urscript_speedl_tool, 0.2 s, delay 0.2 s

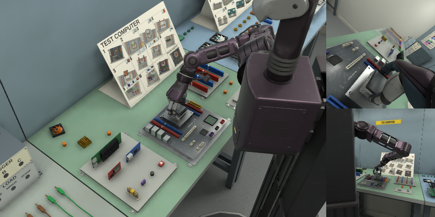R 63 982 950, 0 100 0, -61 0 -79, 50, tips 13 9 105, 20 71 105, 5 71 105, -8 34 48, -18 34 44. Base. Camera 1043, 0 72 70, 100 0 0

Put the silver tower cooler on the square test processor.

speedl(in_tool([0.001, -0.001, 0.008, 0.00, 0.00, 0.00]), a=5)
rq_move(144)
set_thumb([-0.010, -0.097, 0.032])
set_index([0.000, 0.047, 0.009])
set_middle([0.002, 0.050, 0.012])
set_ring([0.000, 0.006, -0.008])
set_little([-0.001, 0.005, -0.005])
set_base([0.000, 0.000, 0.00])
